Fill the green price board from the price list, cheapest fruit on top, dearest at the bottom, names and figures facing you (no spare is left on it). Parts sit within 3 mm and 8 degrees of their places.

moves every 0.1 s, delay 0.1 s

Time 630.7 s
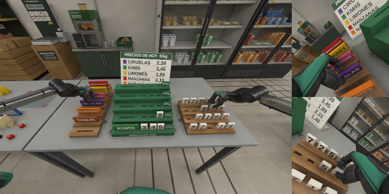C542 R602607354497600508501492600007t515536624i524558626m507558625r490540559l479539554e623545246 L411610364500600506503506400022t515471624i524434625m506435625r490460566l479461560e377545261 E506538

R496467499
R479469496
R462474494r499501499l500501499
R452481493
R449486492
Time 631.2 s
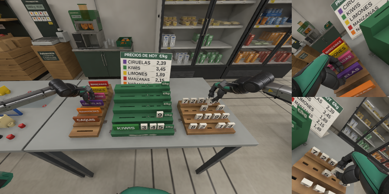C542 R588593352497600508501492600007t515536624i524558626m507558625r490541557l479541552e623542246 L411610364500600506503506400022t515471624i524434625m506435625r490460566l479461560e377545261 E506538

R449490492r500501499l500501499
R449491492e493499517
R449493491
R448494491
R447495492
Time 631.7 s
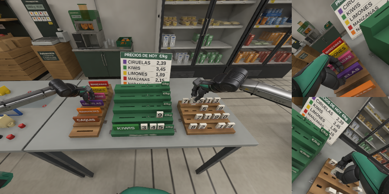C542 R560589347497600508501492600007t515536624i524558626m507558625r490542556l478542551e619543256 L411610364500600506503506400022t515471624i524434625m506435625r490460566l479461560e377545261 E506538

R448495492
R448497491
R448498491
R448499491
R448501491
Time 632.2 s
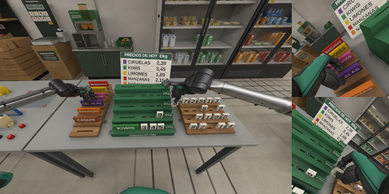C542 R531587343497600507501493600007t515536624i524558626m507558625r490542556l478542551e607546271 L411610364500600506503506400022t515471624i524434625m506435625r490460566l479461560e377545261 E506538

R449503491
R453506492
R463512494
R474519495
R486523497
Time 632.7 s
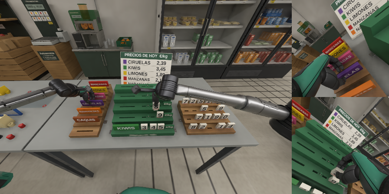C542 R508594339497600507501493600007t515536624i524558626m507558625r490542556l478542551e592550283 L411610364500600506503506400022t515471624i524434625m506435625r490460566l479461560e378545261 E506538

R495523499
R500520500
R500514499
R500508499
hold
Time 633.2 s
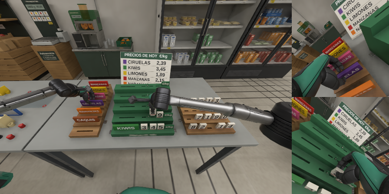C542 R508602339496600507501493600007t515536624i524558626m507558625r490542556l478542551e590554282 L411610364500600506503506400022t515471624i524434625m506435625r490460566l479461560e377545261 E506538

hold
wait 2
R500501499501500501500
R500503499
R501504499
R501504500
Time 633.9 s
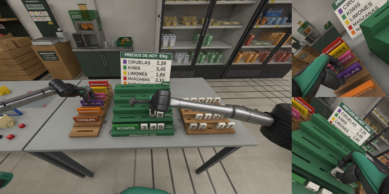C542 R508603338495600508501492600007t515536624i524558626m507558625r490542556l478542551e591554282 L411610364500600506503506400022t515471624i524434625m506435625r490460566l479461560e377545261 E506538

R500504500
R500505499
R500506499
R500507500
R499506500
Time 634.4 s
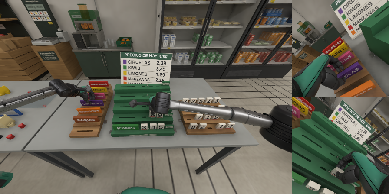C542 R508606338496600508501492600007t515536624i524558626m507558625r490542556l478542551e591556282 L411610364500600506503506400022t515471624i524434625m506435625r490460566l479461560e377545261 E506538

R500506500
hold
hold
hold
R500500500t502512496i499493497m499494497r500501500
R500499500t501504499i500498499m500498499r500501500
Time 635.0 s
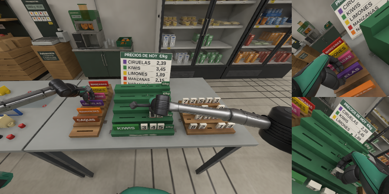C542 R508608338496600508501492600007t515536624i524558626m507558625r490542556l478542551e590556282 L411610364500600506503506400022t515471624i524434625m506435625r490460566l479461560e377545261 E506538

R500497500t500499500i500501500m500501500r500499500
R500495500t500499500i500501500r500499500
R500490500t500499500i500502500m500502500
R501485500t500498500i500503500m500503500
R506479499t500495500i500506500m500505500r500500501l500499501
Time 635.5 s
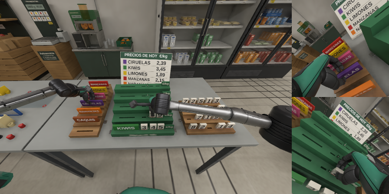C542 R508604338495600508501492600012t515533625i524560626m507561625r490542556l478542551e591555282 L411610364500600506503506400022t515471624i524434625m506435625r490460566l479461560e377545261 E506538

R515476497r500498503
R530480495r500499506l501498505
R543489493r500499504l501499504
R550497492l501498503
R552502491r500500502l500499504
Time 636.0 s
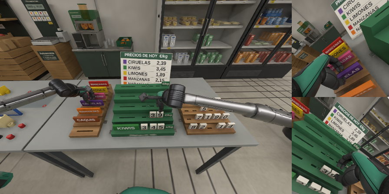C542 R523596336496600508501492600021t515529625i524565626m507565625r490540561l479540555e606549272 L411610364500600506503506400022t515471624i524434625m506435625r490460566l479461560e377545261 E506538

R551507490r500500502
R551510491499500499500r500500502
R551513491r500500502
R550514491r500500502
R548516491r500500502
